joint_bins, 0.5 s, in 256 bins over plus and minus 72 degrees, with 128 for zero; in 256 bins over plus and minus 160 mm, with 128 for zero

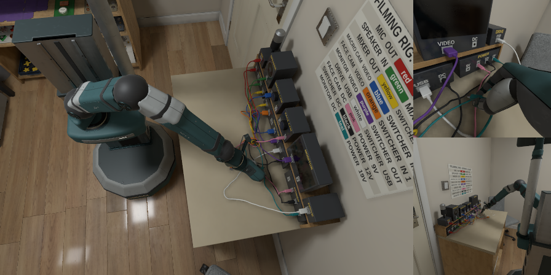R joints -61 44 87 0 45, 376 646 50, -23 48 -85, 90 44 1, 0, tips 15 37 124, 16 57 125, 7 44 64. Torso joints 506. Base. Camera 579 353 996, -37 10 -92, 17 99 4

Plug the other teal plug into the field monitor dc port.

132 127 125 125 162 0 128 128 128 128 128 128 128 128 128 128 128 128 128
